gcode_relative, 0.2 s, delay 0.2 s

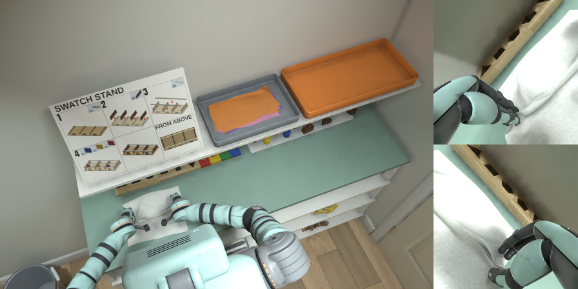R 470 -29 26, 0 0 -100, 100 -2 0, 23, tips 13 22 104, 17 58 105, 3 58 105. L 474 162 34, 1 1 -100, -100 3 -1, 0, tips 15 -35 106, 20 -45 106, 3 -40 105. Base. Camera -151 -38 1449, 51 -15 -85, -34 -94 -4

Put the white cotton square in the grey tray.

T1 G91 G1 X0.0 Y-0.4 Z-4.9 A0.0 B-0.1 C0.0 S25.8
